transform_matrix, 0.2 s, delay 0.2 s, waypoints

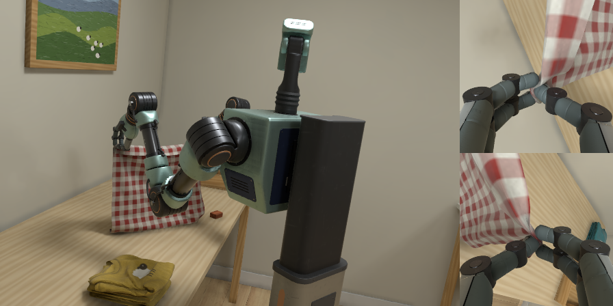R 612 -160 332, 67 14 -73, 74 -23 63, 0, tips 0 -6 142, 12 6 145, -12 6 144. L 628 191 333, 69 -5 -73, -73 0 -69, 0, tips 0 6 143, 12 -5 144, -12 -7 144. Base. Camera -729 905 646, 72 -66 -19, -65 -75 12
right matrix: 0.083 0.742 0.665 0.612 0.963 -0.231 0.138 -0.160 0.256 0.629 -0.734 0.332; gripper: 0.000; thumb: 0.000 -0.006 0.142; index: 0.012 0.006 0.145; middle: -0.012 0.006 0.144
left matrix: -0.040 -0.726 0.686 0.628 -0.999 0.005 -0.053 0.191 0.035 -0.688 -0.725 0.333; gripper: 0.000; thumb: 0.000 0.006 0.143; index: 0.012 -0.005 0.144; middle: -0.012 -0.007 0.144
base: 0.000 0.000 0.000

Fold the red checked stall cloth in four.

right matrix: 0.071 0.758 0.648 0.622 0.963 -0.222 0.153 -0.151 0.260 0.613 -0.746 0.328; thumb: 0.000 0.012 0.132; index: 0.012 -0.009 0.137; middle: -0.012 -0.009 0.137
left matrix: -0.022 -0.738 0.674 0.639 -0.999 -0.010 -0.044 0.203 0.039 -0.674 -0.737 0.329; thumb: 0.000 -0.012 0.132; index: 0.012 0.007 0.138; middle: -0.012 0.007 0.138
